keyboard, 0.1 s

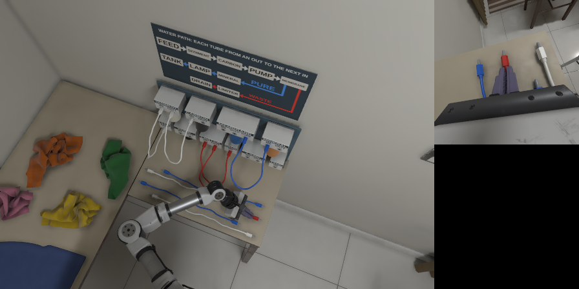R 130 1520 338, 64 72 -28, -40 0 -92, 4. Base. Camera 1535, -1 91 40, 100 1 0

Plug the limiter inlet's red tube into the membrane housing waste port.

> r2 x4
